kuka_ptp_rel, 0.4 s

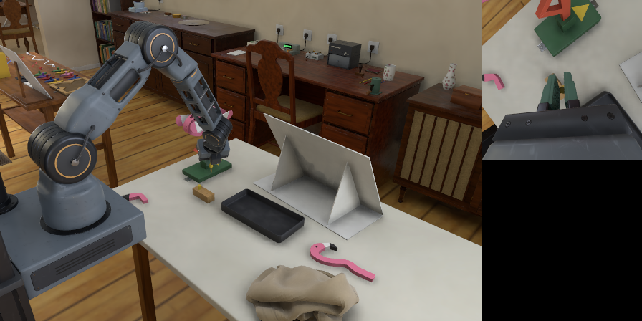R joints 2 45 106 -106 -34 -130, 554 83 918, 29 53 -80, 88 -47 1, 12. Torso joints 585. Base. Camera -228 -827 1556, 63 62 -47, 70 -71 1

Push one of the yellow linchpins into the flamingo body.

PTP_REL {A1 -1.73, A2 -3.18, A3 -11.46, A4 -17.23, A5 -8.66, A6 18.53}
GRIP(0.3)
